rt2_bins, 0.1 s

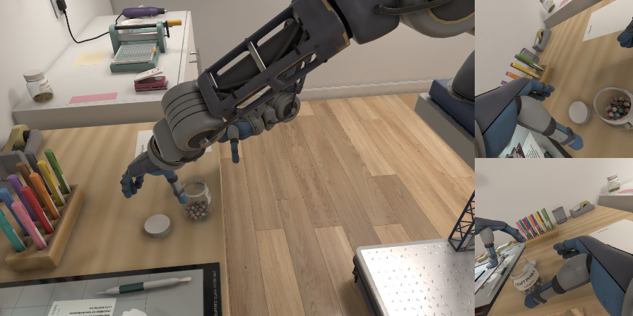R 807 -99 84, 37 89 -27, 92 -39 -1, 81, tips 13 -10 103, 18 89 104, 3 90 105, -11 90 102. L 910 23 103, -1 0 -100, -89 45 1, 81, tips 13 10 103, 18 -89 104, 3 -89 105, -11 -90 102. Camera 788 481 527, -4 -79 -62, -100 8 -4

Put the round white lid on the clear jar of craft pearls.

0 131 132 124 137 128 125 0 128 128 128 128 128 128 128 128 128 128 128 128 131 126 120 129 127 126 0 128 128 128 128 128 128 128 128 128 128 128 128
